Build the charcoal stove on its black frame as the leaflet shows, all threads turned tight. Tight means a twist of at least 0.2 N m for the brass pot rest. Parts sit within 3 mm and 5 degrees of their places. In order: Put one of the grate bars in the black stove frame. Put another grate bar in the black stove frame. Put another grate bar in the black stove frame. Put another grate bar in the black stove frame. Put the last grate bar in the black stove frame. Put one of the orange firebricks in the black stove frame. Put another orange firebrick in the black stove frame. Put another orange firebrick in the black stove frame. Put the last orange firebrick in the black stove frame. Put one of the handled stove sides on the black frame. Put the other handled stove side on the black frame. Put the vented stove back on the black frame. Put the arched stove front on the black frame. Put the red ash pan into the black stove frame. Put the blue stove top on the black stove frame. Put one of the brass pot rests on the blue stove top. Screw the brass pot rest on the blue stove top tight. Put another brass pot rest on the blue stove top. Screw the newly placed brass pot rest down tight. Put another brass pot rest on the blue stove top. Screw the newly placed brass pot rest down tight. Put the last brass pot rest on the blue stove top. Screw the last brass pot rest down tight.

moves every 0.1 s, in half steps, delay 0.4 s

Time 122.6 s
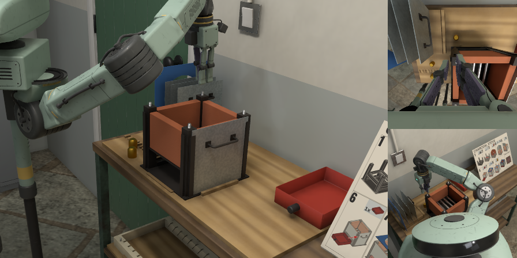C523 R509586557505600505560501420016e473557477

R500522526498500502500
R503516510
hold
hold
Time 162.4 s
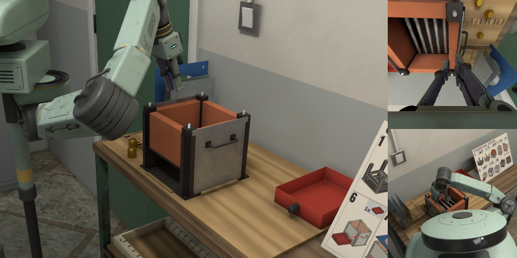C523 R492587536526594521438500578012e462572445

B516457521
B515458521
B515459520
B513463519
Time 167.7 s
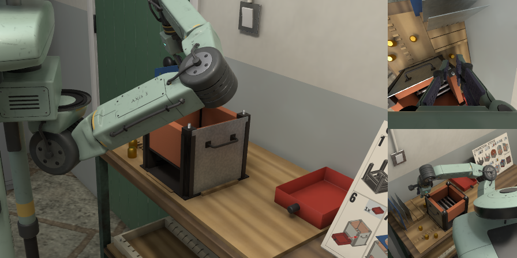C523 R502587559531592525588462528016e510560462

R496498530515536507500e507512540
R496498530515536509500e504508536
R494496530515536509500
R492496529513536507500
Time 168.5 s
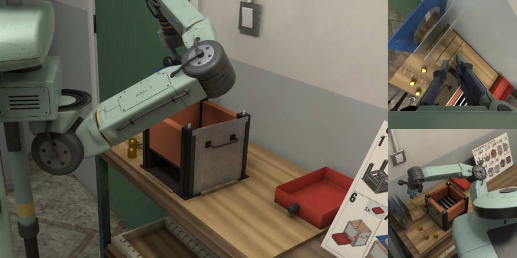C523 R500586572534591525592474471016e511560477

R496500528515536507500e492492525
R496502530515534507500
R498506530515532507500
R500510528513530507500
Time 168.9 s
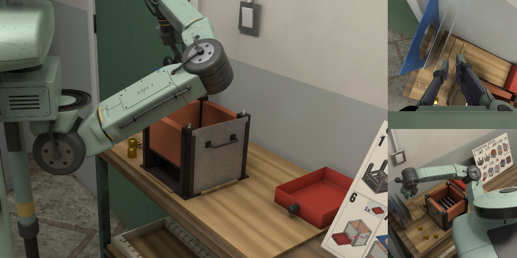C523 R499585579534591525582484445016e510561485

R505516522508522503500
R507520518506514502500
R505514510
hold
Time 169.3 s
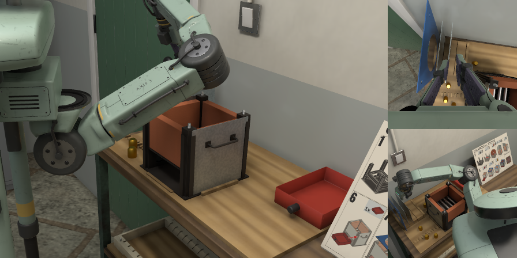C523 R498586585536590525567494426016e509559490

hold
hold
hold
hold
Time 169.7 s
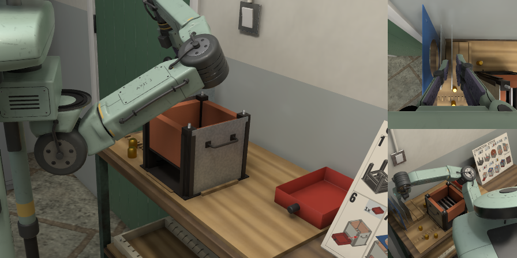C523 R499589588537590525560498420016e508560492

hold
R506514504
R513530509500502502500
R515538511
R513536511
R511528509
R508520505
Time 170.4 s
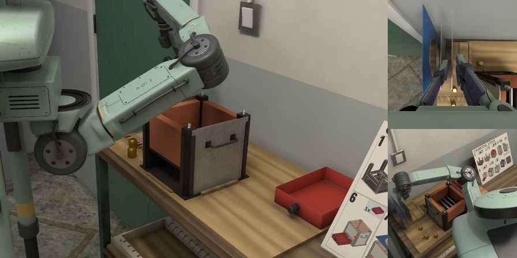C523 R499590588537590525560498420016e509560492

R504510504
hold
R500500500
R500500500498500500484
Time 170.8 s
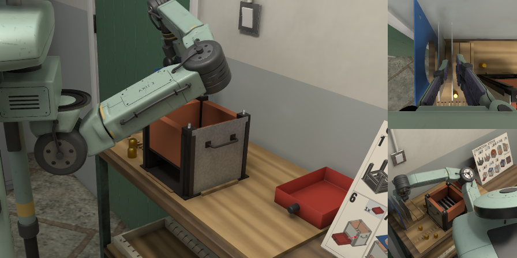C523 R502597590536590525559498419016e510563493

hold
hold
hold
hold
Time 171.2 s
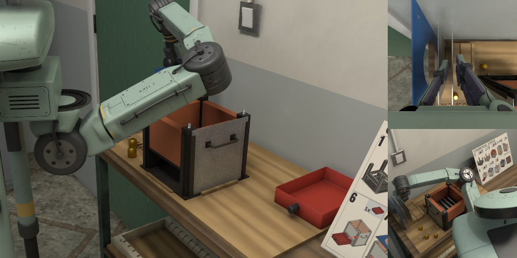C523 R503599591536590525559498419016e511564493

hold
R500500500502500500500
hold
hold
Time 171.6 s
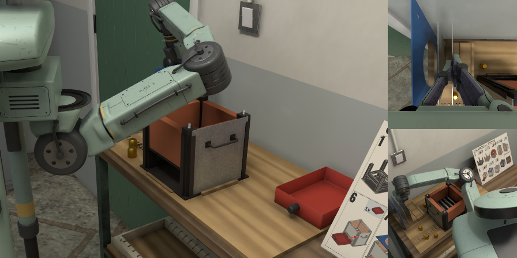C523 R503599591536590524559497420001e510564494

hold
R500474500
R500448500
R500426500500498500500
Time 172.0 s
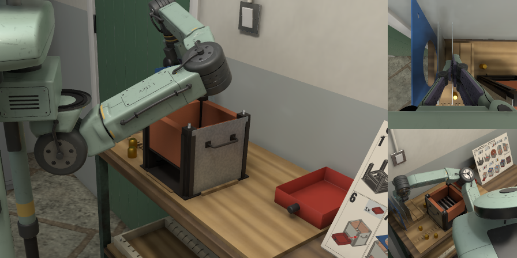C523 R503599591536590524560498420001e511564493

R502422498500492498500
R510436495500482498500e495490492
R519456489500472496500
R525472486500466496500
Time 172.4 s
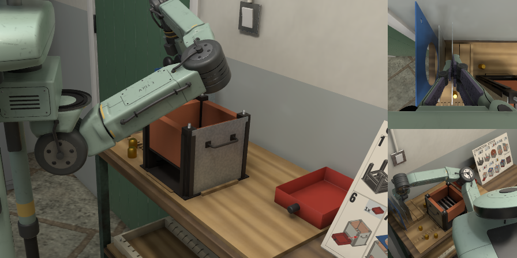C523 R503594591536590524560498420001e510562493

R527478484500464496500
R529480484500462496500
R533480482500460496500
R535478480498460498500
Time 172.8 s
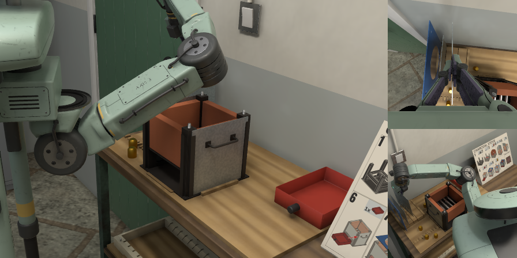C523 R505581590533590528569497428001e508559492

R536474476498462498500
R536470474498462498500
R536468468498462498500
R531468460498462498500
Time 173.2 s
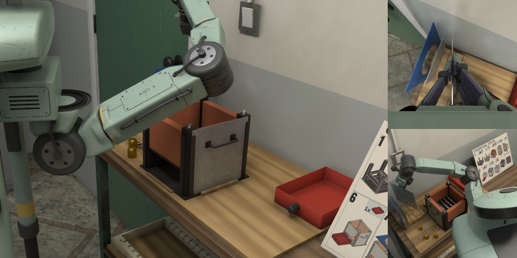C523 R511577587527589536586494450001e512563486

R529470450498462498500
R522472442498462500500
R518476433498460502500e510522471
R515478429498462502500e506514468
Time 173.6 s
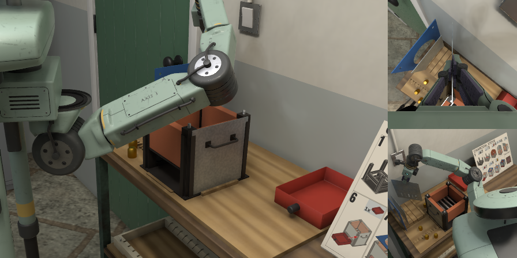C523 R519571581516590541597493476001e514566481

R515478429498462502500e497494458
R517472431498462504500e494486466
R522468432498462504500e490482475
R526468436498462506500e487476483
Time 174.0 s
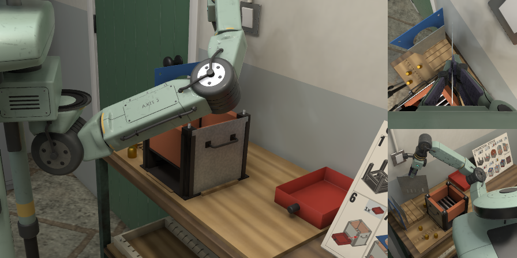C523 R524566569504590542600493505001e515569475

R526464436498462506500e483468489
R520466439500464506500e477456482
R512472443500468506500e466446470
R501486452500480504500e474460466
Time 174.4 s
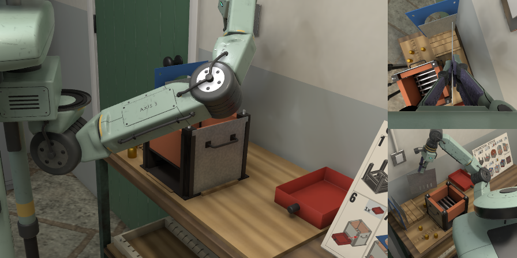C523 R528560554490591541595496532001e515568468

R490496467500490502500e486486471
R489502483e497500482
Re500500496
hold
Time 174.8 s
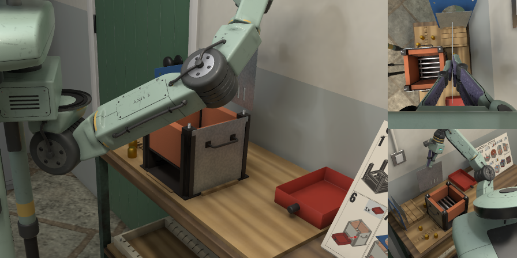C523 R532554542476590536583500556001e510560463

hold
hold
hold
hold
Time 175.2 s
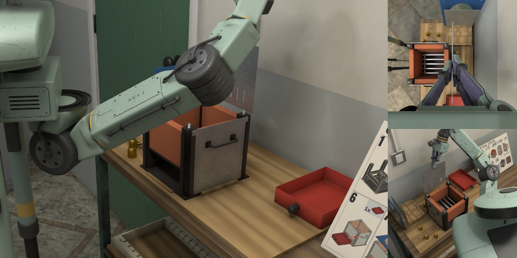C523 R531554537474590535580500559001e508558459

R492500495500498500500
R483502487
R479504483
R483504487500500502500
R489508493
R496512498
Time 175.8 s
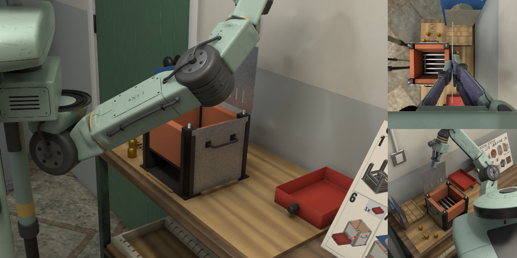C523 R530555536473590535580500560001e508558459

R500514500
R504512500
R502508500
hold
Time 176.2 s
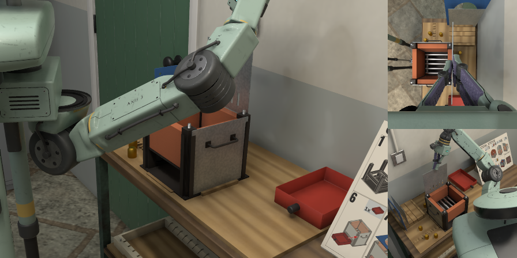C523 R527556534473590535580500560001e508560454

hold
hold
R502524500
R502554500
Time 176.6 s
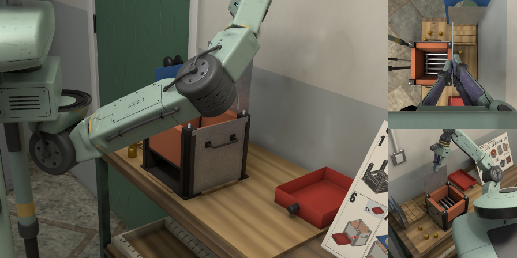C523 R527559534473590535580501560001e509562453

R502584502500500502500
R500596500
R500602500e509556459
R500598498
R500580498
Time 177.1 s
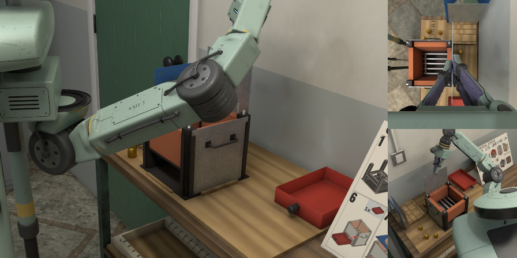C523 R527564534473590535580501560001e510565451

R500564500
R500544500
R500528498
R500514498
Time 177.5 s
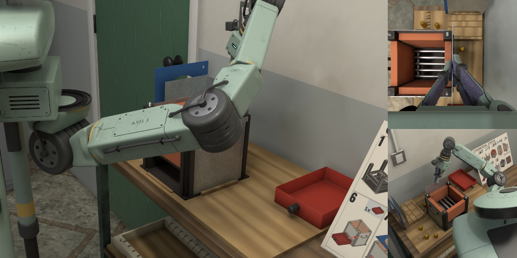C523 R527586535473590535580501560001e512577443

hold
hold
hold
hold
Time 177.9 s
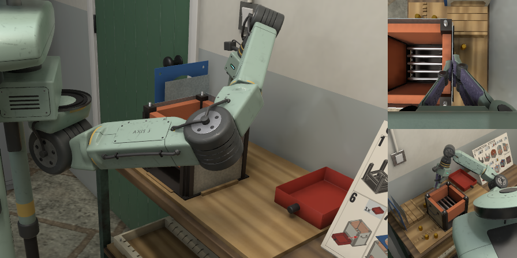C523 R527597535473590535580501560001e513583440

R498498500500500500510
R498498500500500500506
R500496500
hold
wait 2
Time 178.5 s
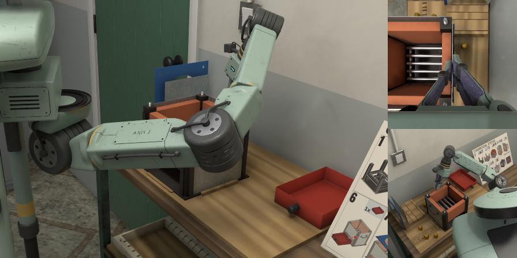C523 R527597535473590535580501560002e513584439

R500474500
R500448502500500500504
R495442510496506500500
R487458519492514503500
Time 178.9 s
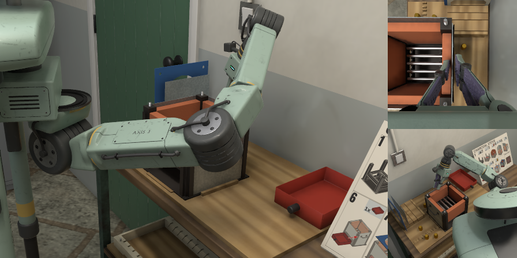C523 R527597535473590535580501560012e513584439

R480478533488524505500
R477494544484530505500
R473504548482534505500
R471508550482536505500
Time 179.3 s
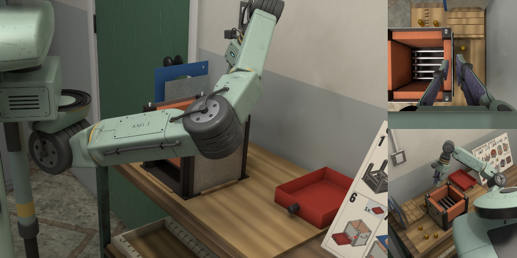C523 R527588536473590534582502558016e513578442

R473506548484536505500
R473502548484534505500e497472544
R473498550484536503500e503482552
R471496552484536503500e508492558
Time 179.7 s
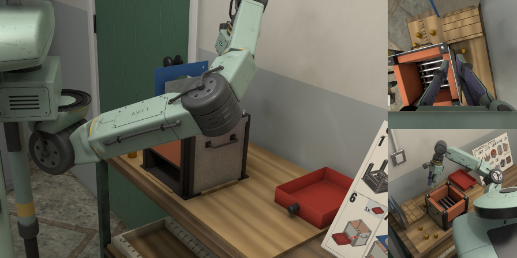C523 R521586545477593529592512537016e512570449

R471496552486536501500e506492560
R473500550486536501500e504496562
R473502550486536501500e502498562
R471506552486536501500e496490560
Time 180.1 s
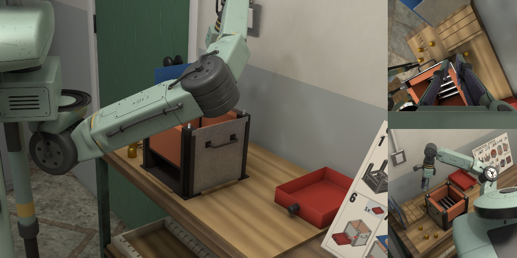C523 R516587555481595523598517511016e511564458

R472508554486536501500e496496564
R473510552486538499500e496498564
R475508550488538499500
R473502550488538499500e484488563
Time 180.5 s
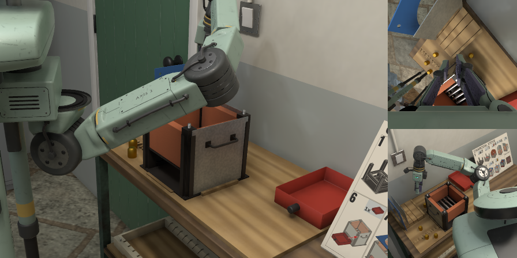C523 R510587566485597517597518483016e512563471

R471494548488536497500e485496569
R471490548486536497500
R473484546488536495500
R473480544487536493500
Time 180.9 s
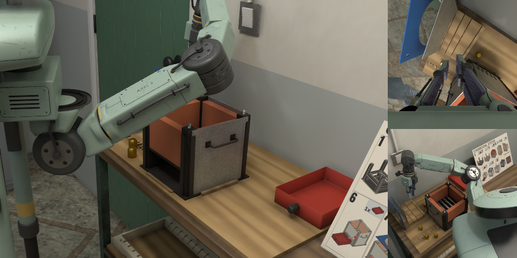C523 R504588577489599510589515456016e511561485

R475484542489534493500
R481496539492528495500
R490510529494520496500
R497520516496512496500
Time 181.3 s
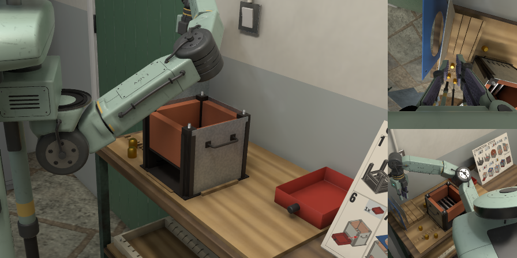C523 R498586587493600503574507433016e506558499

R501516508
hold
hold
hold
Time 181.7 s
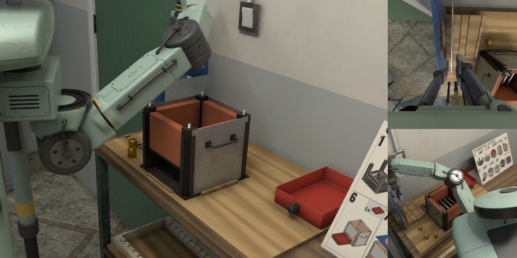C523 R495586594496600497560500420016e499555510

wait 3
R502508500496500506500
R502518502491500513500
R504528504487500517500
R504534504485500519500
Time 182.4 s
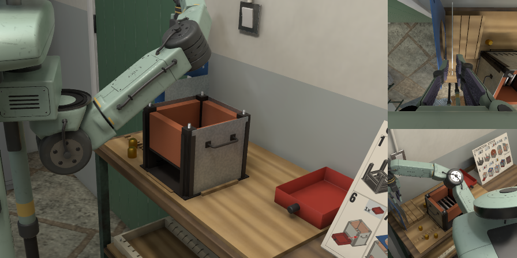C523 R495587595497600497560499420016e499556511

R504534504487500517500
R504532504489500513500
R504526502493500509500
R502522502496500506500
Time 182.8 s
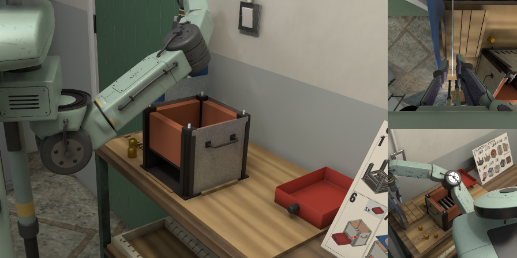C523 R495591595490599492560500420016e499559514

R500512500498500502500
hold
R500500500
R500500500500500500484
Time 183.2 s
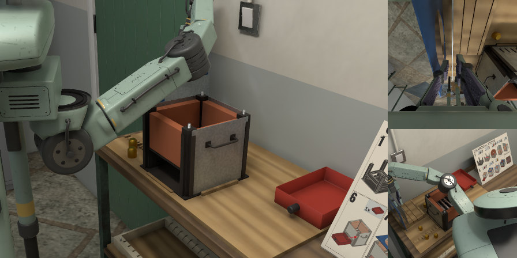C523 R496597596479596484560499420016e499565520

hold
hold
hold
hold
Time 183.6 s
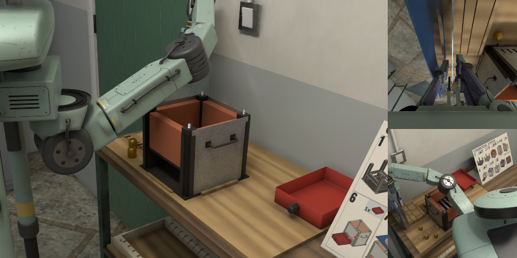C523 R496599596479596483560499420016e500566520

hold
hold
hold
hold
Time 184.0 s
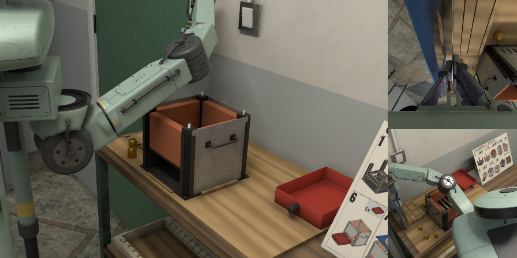C523 R496599596478596483560499420001e500566520

hold
R500480500504500496500
R498458498509500489500
R494442496515500481500
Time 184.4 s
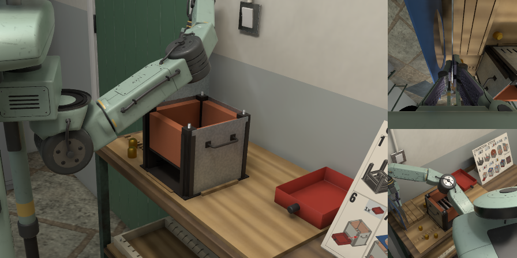C523 R496599596478596483560499420001e500566520

R492440495518500477500
R491442491517500481500
R487448485513504487500
R478460469512514495500e509478449
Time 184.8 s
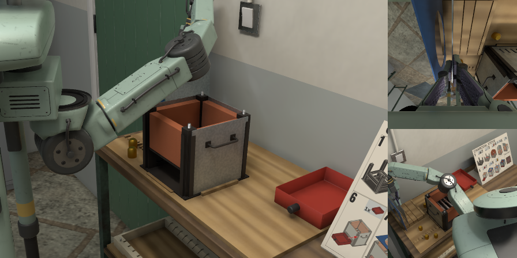C523 R496595595482597485560499420001e499563519

R469468452512522503500e524490432
R468478442515528507500e539510425
R472484440515532509500e545528431
R474484440513534511500e542534433
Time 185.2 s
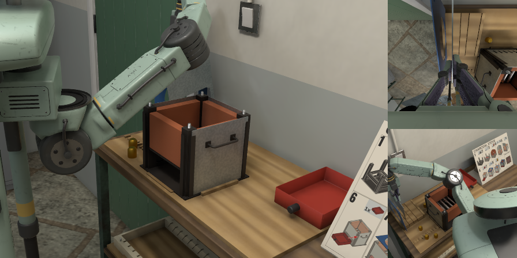C523 R494584594495600497559500419001e498554511

R474476442511534513500e526518432
R472464442511536513500
R472454442509536513500
R470442442507534514500e505500454
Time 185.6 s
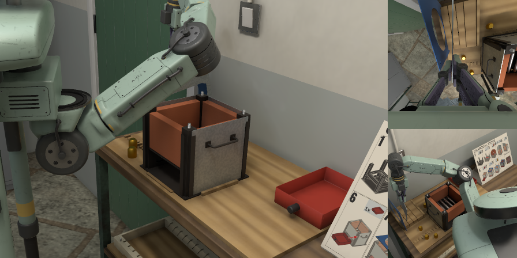C523 R488579583493599509542511410001e505555496

R470430440505534514500e501498462
R470426438503536514500e489482457
R470424434501536516500
R469428428503536516500
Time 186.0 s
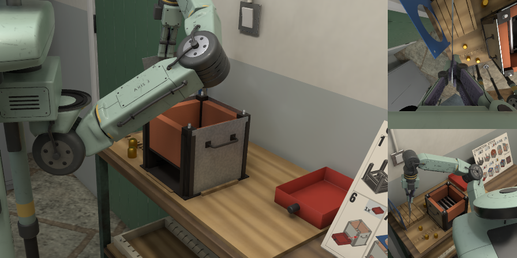C523 R482572570488597519516521404001e508556481

R473436424503536514500
R477450419501536514500
R482462415499534516500
R488474411497534516500e485506425
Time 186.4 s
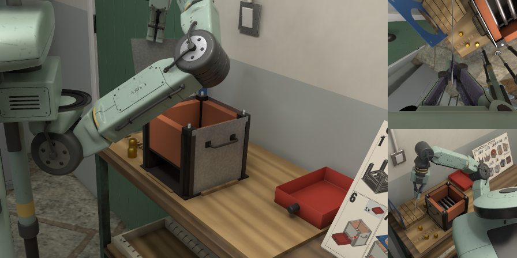C523 R476557557484595526489524404001e506553472

R494486408493536515500e485510425
R502498412489534513500e470506418
R508506413487534511500
R516514415485534509500
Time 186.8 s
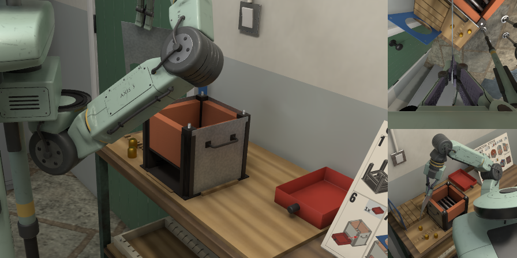C523 R470547541482593532462523411001e501549456

R522522416483532509500
R529528430482528507500
R537528447484526505500
R536524472488518503500
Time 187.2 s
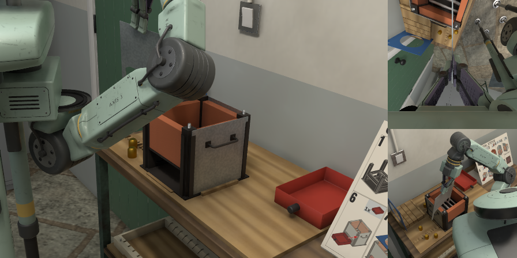C523 R470546522481593531438514422001e496551439

R530520492494510502500e506512494
R518510501
hold
hold
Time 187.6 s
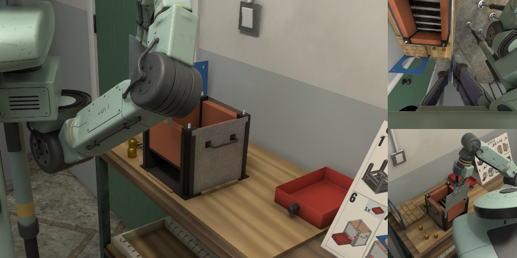C523 R476552507483596524422502437001e490555426

hold
hold
hold
hold
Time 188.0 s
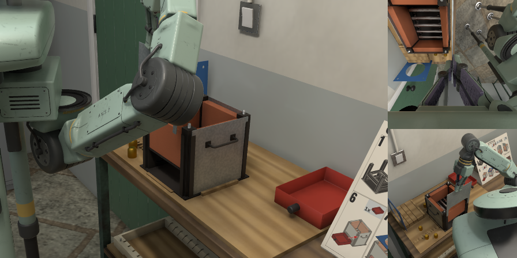C523 R480554506483596522420499440001e491556426

R509500507498500498500
R517504513
R519506515
R517506513
R511508507
